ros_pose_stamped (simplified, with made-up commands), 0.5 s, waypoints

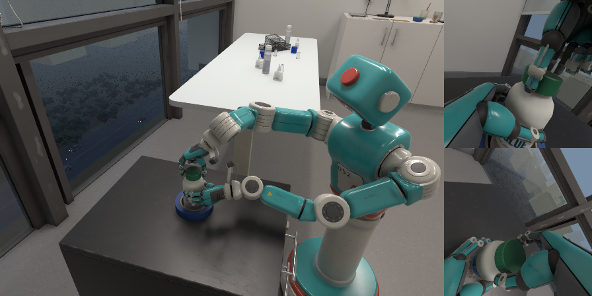R 539 -180 128, 0 0 -100, 77 -64 0, 47, tips 10 2 82, 16 59 83, 4 59 83, -6 26 42, -14 26 39. L 541 -176 76, 39 -89 -24, -92 -40 0, 53, tips 11 3 82, 14 -59 83, 3 -60 83, -8 -59 80, -19 -57 73. Camera 784 378 591, -43 -73 -53, -87 49 4
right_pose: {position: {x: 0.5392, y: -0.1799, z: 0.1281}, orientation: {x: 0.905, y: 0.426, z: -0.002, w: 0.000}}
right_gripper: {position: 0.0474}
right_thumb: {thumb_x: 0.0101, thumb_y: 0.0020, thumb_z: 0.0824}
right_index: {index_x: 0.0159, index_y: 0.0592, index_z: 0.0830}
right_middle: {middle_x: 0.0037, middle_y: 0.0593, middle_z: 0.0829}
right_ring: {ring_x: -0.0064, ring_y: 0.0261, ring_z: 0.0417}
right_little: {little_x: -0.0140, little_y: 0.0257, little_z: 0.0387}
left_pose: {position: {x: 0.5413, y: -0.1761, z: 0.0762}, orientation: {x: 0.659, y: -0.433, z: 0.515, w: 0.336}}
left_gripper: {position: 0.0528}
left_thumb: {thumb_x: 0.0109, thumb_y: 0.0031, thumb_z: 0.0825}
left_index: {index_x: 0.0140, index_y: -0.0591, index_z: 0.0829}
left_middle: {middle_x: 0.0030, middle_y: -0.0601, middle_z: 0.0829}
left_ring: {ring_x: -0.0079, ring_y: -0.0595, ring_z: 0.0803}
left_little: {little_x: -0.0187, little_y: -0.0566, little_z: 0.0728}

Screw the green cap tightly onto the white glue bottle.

right_pose: {position: {x: 0.5389, y: -0.1795, z: 0.1286}, orientation: {x: 0.596, y: 0.803, z: -0.002, w: -0.002}}
right_gripper: {position: 0.0471}
right_thumb: {thumb_x: 0.0102, thumb_y: 0.0018, thumb_z: 0.0825}
right_index: {index_x: 0.0156, index_y: 0.0594, index_z: 0.0831}
right_middle: {middle_x: 0.0037, middle_y: 0.0600, middle_z: 0.0829}
right_ring: {ring_x: -0.0064, ring_y: 0.0261, ring_z: 0.0430}
right_little: {little_x: -0.0136, little_y: 0.0256, little_z: 0.0387}
left_pose: {position: {x: 0.5418, y: -0.1757, z: 0.0764}, orientation: {x: 0.659, y: -0.432, z: 0.515, w: 0.336}}
left_gripper: {position: 0.0376}
left_thumb: {thumb_x: 0.0105, thumb_y: -0.0350, thumb_z: 0.0785}
left_index: {index_x: 0.0136, index_y: -0.0381, index_z: 0.0801}
left_middle: {middle_x: 0.0025, middle_y: -0.0480, middle_z: 0.0811}
left_ring: {ring_x: -0.0077, ring_y: -0.0536, ring_z: 0.0800}
left_little: {little_x: -0.0193, little_y: -0.0564, little_z: 0.0726}
